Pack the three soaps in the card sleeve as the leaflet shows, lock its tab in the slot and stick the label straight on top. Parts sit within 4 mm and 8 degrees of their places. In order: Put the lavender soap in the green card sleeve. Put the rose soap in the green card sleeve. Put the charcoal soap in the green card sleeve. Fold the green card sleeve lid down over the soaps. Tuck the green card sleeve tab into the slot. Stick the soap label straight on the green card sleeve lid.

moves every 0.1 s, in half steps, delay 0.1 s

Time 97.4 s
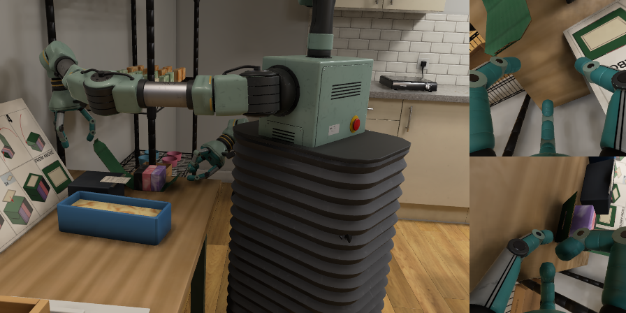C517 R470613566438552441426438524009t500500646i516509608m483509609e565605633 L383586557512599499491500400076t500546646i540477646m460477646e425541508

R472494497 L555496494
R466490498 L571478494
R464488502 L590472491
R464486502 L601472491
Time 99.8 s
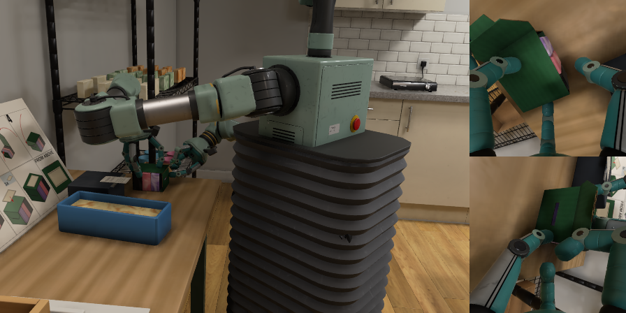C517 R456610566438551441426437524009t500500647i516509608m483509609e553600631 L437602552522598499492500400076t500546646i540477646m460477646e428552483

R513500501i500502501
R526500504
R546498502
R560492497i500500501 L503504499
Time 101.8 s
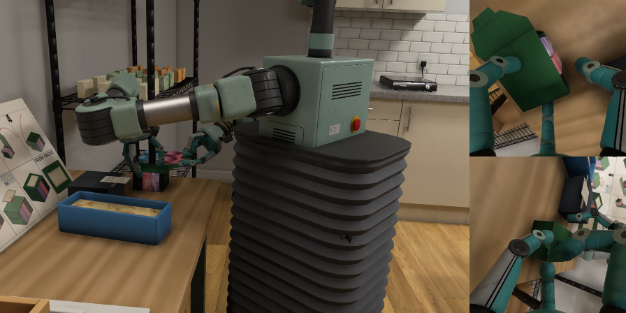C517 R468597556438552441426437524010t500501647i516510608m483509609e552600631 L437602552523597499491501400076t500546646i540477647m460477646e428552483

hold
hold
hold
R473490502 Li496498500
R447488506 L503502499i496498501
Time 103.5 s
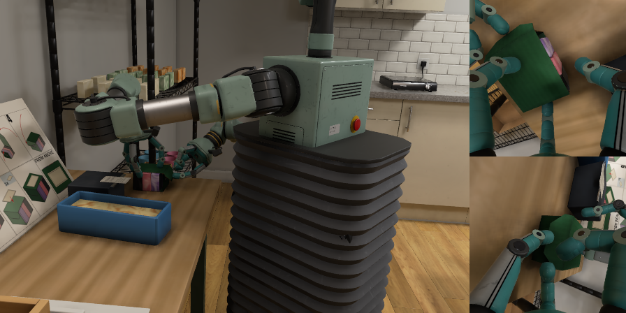C517 R460609557437552442426437524009t500500646i516510608m483509609e552603626 L437602552522597499491501400076t500546646i540477646m460477646e428552483

R490512501 L502498501498500499500
R493508500 L502494501499500495500
R493500500 L502492501497500489500
R496490500 L502490501498500487500
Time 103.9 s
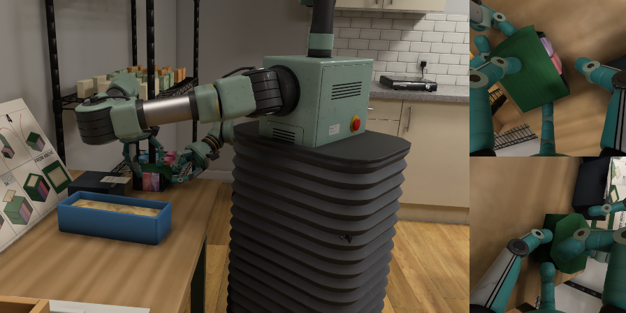C517 R458612557437552442426438524010t500499647i516510608m483509609e552604625 L437602552524597499491501400076t500546646i539477647m460477646e428552483

R496484500e489496498 L503490499i501501499
R497482501t500501499e489496498 Li503501499
Lm502500500
Rt500502499
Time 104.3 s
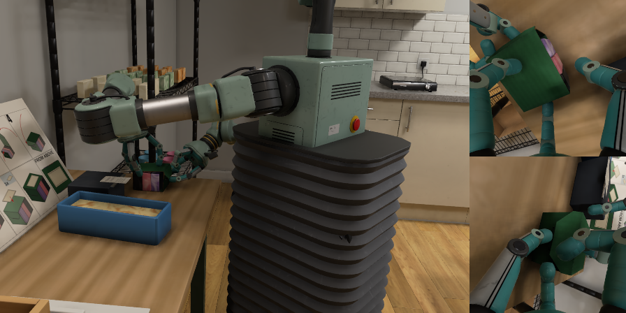C517 R457610557437552442426438524010t500499648i516510608m483509609e551604625 L437601552529596498491500400075t500546646i538477647m460477646e428552484

hold
hold
R503496499t500502499
hold
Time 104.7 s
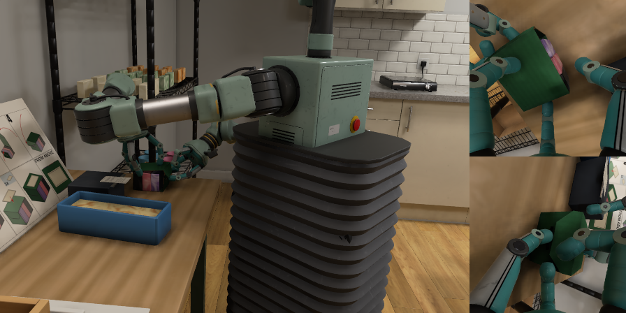C517 R457610557437552442426438524010t500499647i516510608m483509609e551603625 L437601552529596498491500400076t500546646i540477646m460477646e428552484

Rt500503499 L503498499i501500501
hold
hold
Rt500503498 L503500499i500501500
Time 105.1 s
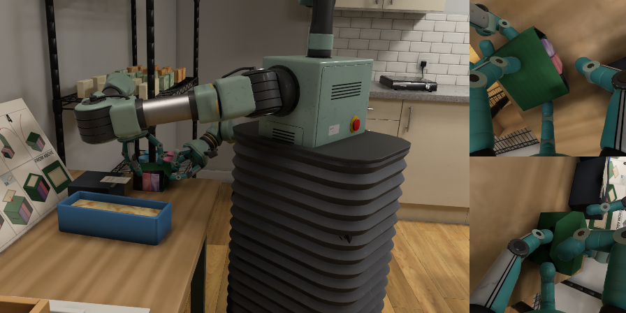C517 R457610557437552442426438524010t500500647i516510608m483509609e551603625 L437601552529596498491501400076t500546646i540477647m460477646e428552484

hold
Lm502501500
hold
hold
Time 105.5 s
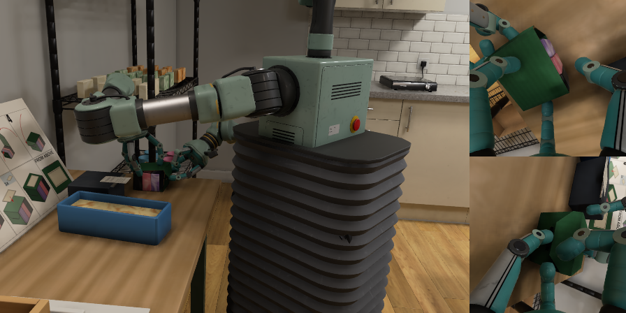C517 R457610557437552442426438524009t500500647i516510608m483509609e551603625 L437601552529596498491501400076t500546646i540477647m460477646e428552484

Lm501501501
R504494500
R507492500
R509492501 L503500499499500502500m501501500
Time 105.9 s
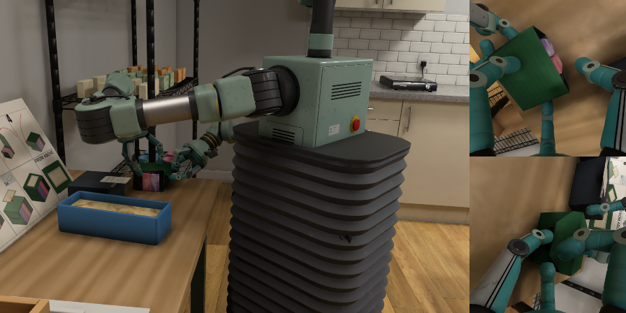C517 R457610557437552442426438524009t500500647i516510608m483509609e551603625 L437601552529596498491501400076t500546646i540477647m461477647e428552484

L503502499498500503500
Rt500503498 Li499501500
hold
Lm501500499
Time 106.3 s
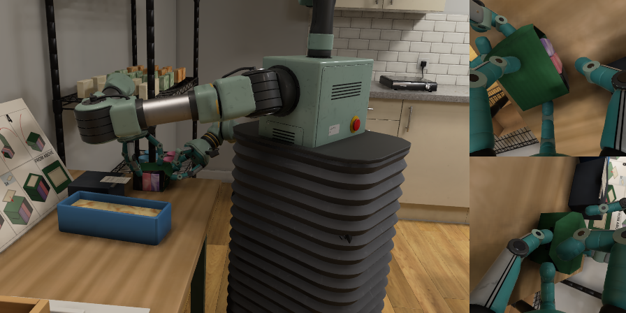C517 R458609557437552442426438524010t500499647i516510608m483509609e551603625 L437601552529596498492500400076t500546646i540477646m461477647e428552484

hold
Li499501501
Rt500504498
Lm501500500
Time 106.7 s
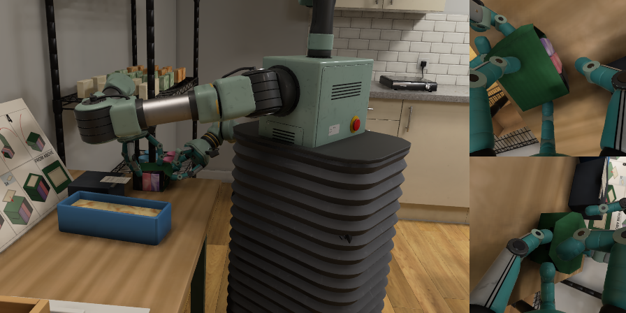C517 R458609557437552442426438524010t500499647i516510608m483509609e551603625 L437601552529596498492500400076t500546646i540477646m460477646e428552484

Rt500505497
hold
R503498499 L505502499500500504500
R507498500 L505504499
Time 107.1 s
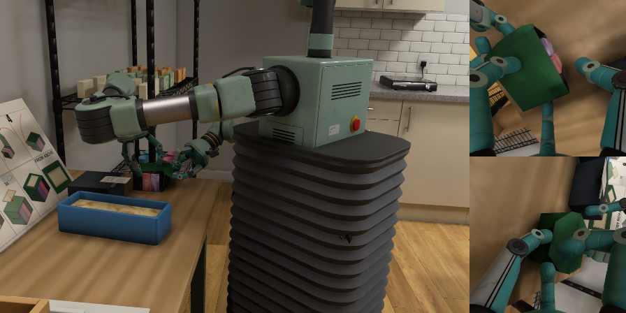C517 R458609557437552442426438524010t500499647i516510608m483509609e551603625 L437601552529596498492500400076t500546646i540477647m460477646e428552484

R513500498 L505506499500500507500
R517500499
R520498498t500505498 L503508499499502509500
R522496499 L503508499499502509500
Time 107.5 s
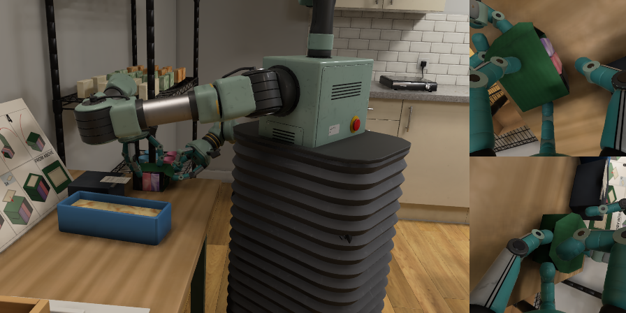C517 R459610557437552442426437524009t500500646i516510608m483509609e552604626 L437602552526596499492501400076t500546646i540477647m460477646e428552483

R522494499 L503508499499500509500i499501500
R522490499
R519490500t500502499 L504506498499500506500m499500500
Rt500501499 Lm499500500
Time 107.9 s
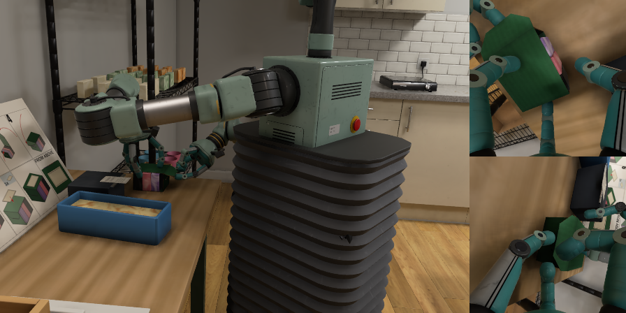C517 R463609556437552442426437524011t500503646i516510608m483509609e554605626 L437603552523597499492501400076t500546646i541477646m461477647e428552483

hold
Rt500498501 Li496501500
Rt500497502
Rt500497502 Li495501501
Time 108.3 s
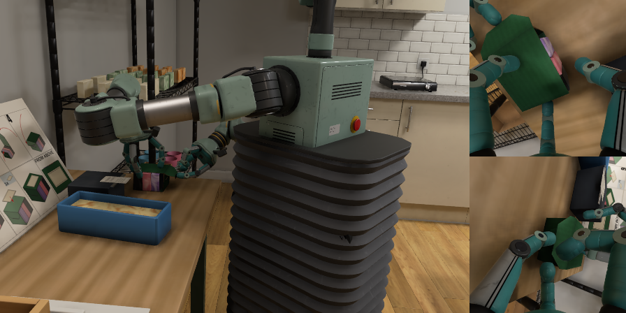C517 R464608557437552442426437524012t500503645i516510608m483509609e555605627 L437603552522597499492501400077t500546646i542477646m460477646e428552483

Rt500498501 L501504498
hold
Li494501501
R497498501 L501504498
R491498499 L501502498
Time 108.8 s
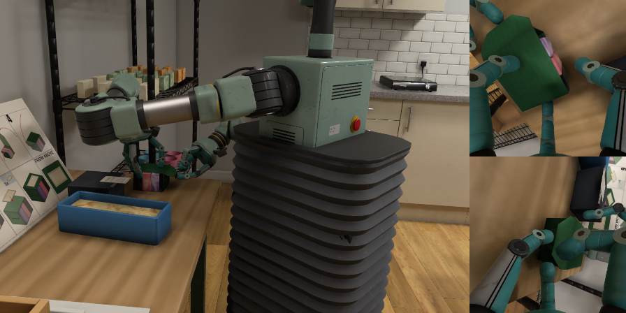C517 R464608557437552442426437524010t500500647i516510608m483509609e555605627 L437603552522597499492501400077t500546646i542477646m460477646e428552483

R486504501 Li493501500
R483512501 L501502498
R483516501
R485514502 L503502499498500499500i495501501
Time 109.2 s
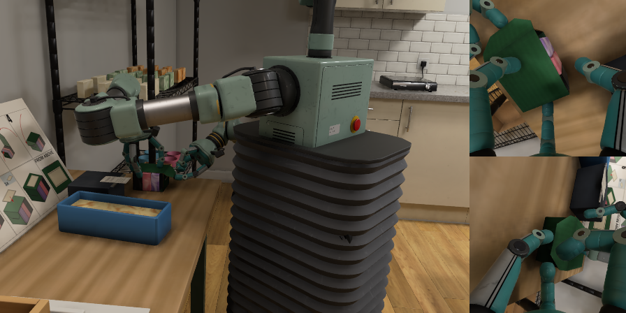C517 R462609557437552442426438524009t500500647i516510608m483509609e554604626 L437602552522597499492501400076t500546646i539477646m460477647e428552483

R490504501 L503498499498500496500m501500500
R495496501 L501496498497500493500i496502501
R497490501 L500494500496500491500
R497486501 L502492501496500491500i498502499
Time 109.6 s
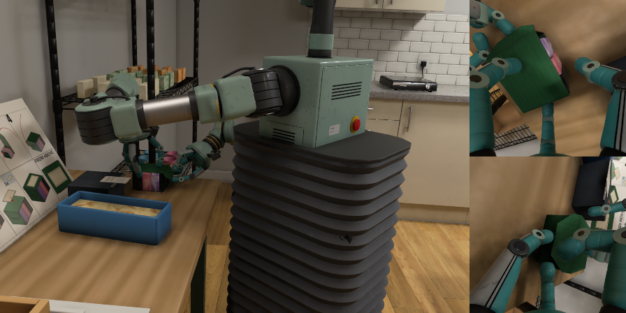C517 R459611557437552442426438524010t500500647i516510608m483509609e553604625 L437602552525597499492501400075t500546646i538477647m459477646e428552483

R500488500 L504492500498500492500i500501499
Rt500501499 L504494500m502500500
Li502500500
R503496499
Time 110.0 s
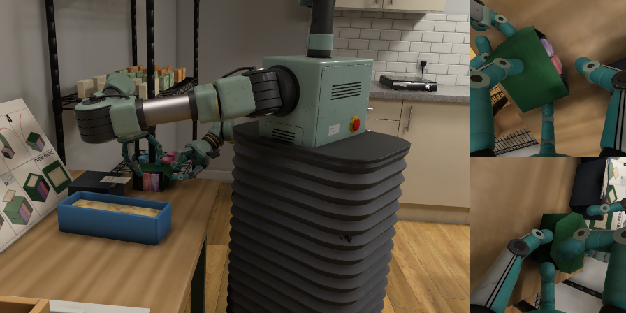C517 R459610557437552442426438524010t500499647i516510608m483509609e552604626 L437602552530596497492500400074t500546646i536478647m459477647e428551484

Li503499500m503501500
hold
Li503499500
Rt500502499
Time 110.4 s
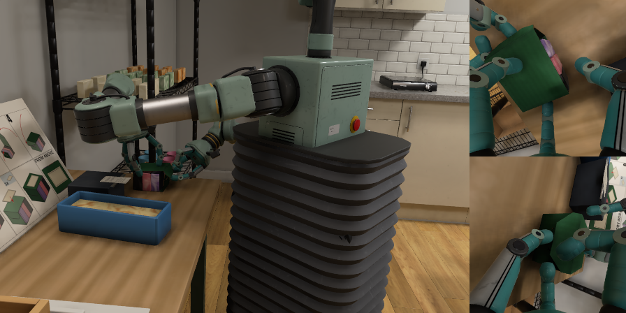C517 R459610557437552442426438524010t500499647i516510608m483509609e552604626 L437602552530595497492500400075t500546646i538478647m460477647e428551484

hold
hold
R510496499
R520494498
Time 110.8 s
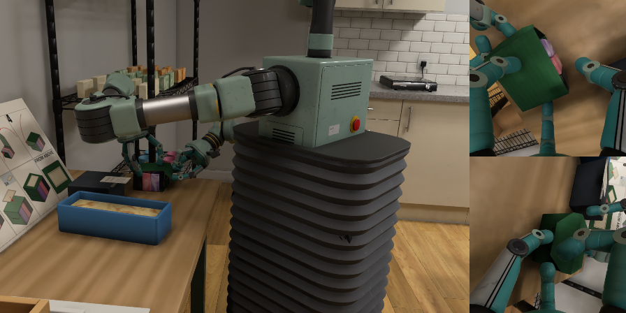C517 R459610557437552442426438524009t500500646i516510608m483509609e552604626 L437602552530595497492500400076t500546646i540477646m460477647e428551484

R529490499
R532484498t500501500 Li500499500
R524476498 Lm501500500
R515472498t500499501
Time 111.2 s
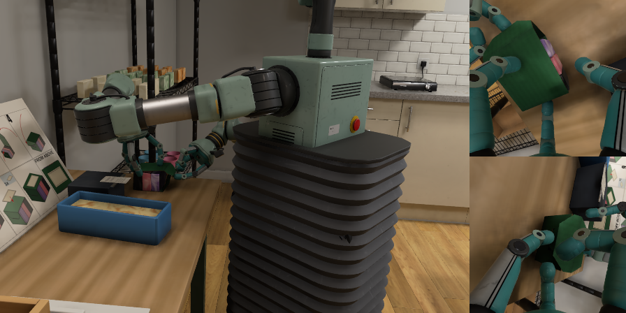C517 R462609557437552442426437524010t500501646i516510608m483509609e554604627 L437602552530595497492500400076t500546646i540477647m461477647e428551484

R503474499
R496482500 Lm500500499
R491494499
R490504501
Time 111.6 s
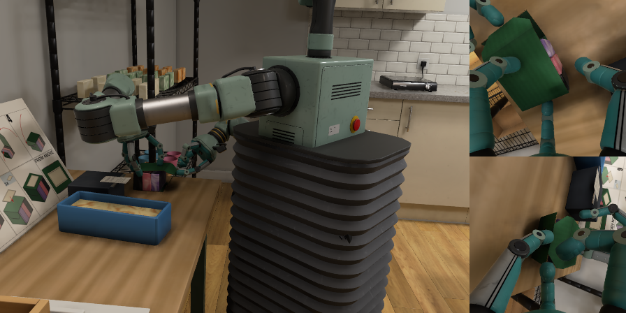C517 R463605557437552442426437524010t500500647i516510608m483509609e553603628 L437602552530595497492500400076t500546646i540477647m461477647e428551484

R487510502 Lm499500500
R486512503 Li500501500
R485512502 Lm500500501
R483508501
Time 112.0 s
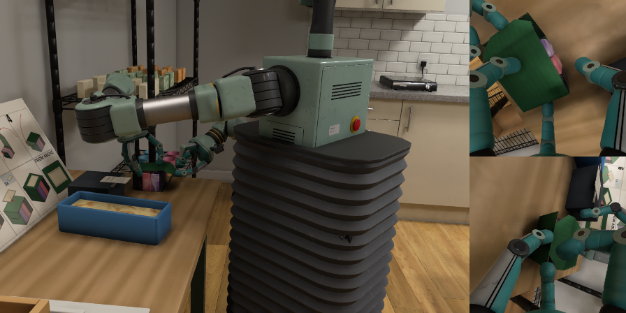C517 R461606557437552441426438524010t500500647i516510608m483509609e552603627 L437601552530595498492500400076t500546646i539477646m459477646e428551484

R487506502t500501499 Lm502500501
Lm503500500
Li502500501
Rt500502499 Lm503500500
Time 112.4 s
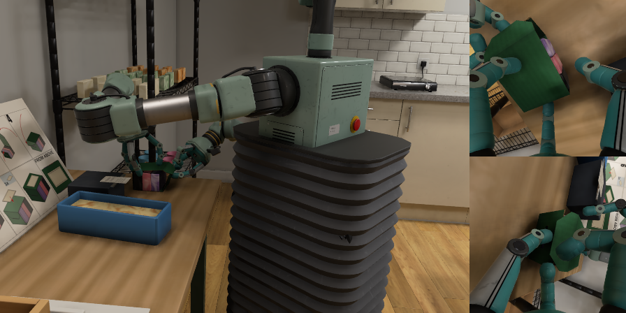C517 R459608557437552442426438524010t500499647i516510608m483509608e551603627 L437601552530595498492500400076t500546646i539477646m459477647e428551484

hold
hold
hold
hold
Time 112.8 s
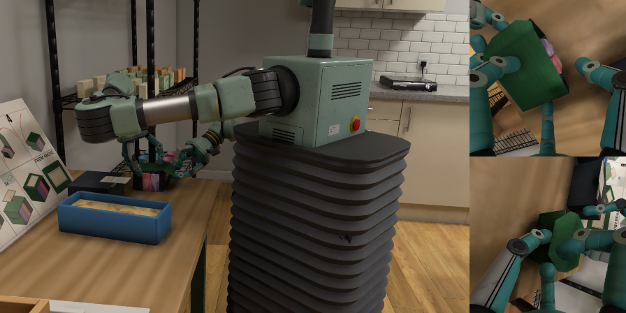C517 R459608557437552442426438524010t500499647i516510608m483509608e551603627 L437601552530595498492500400076t500546646i541477647m460477647e428551484

hold
Rt500503499 Li500501500
hold
R500504500 Li499501500
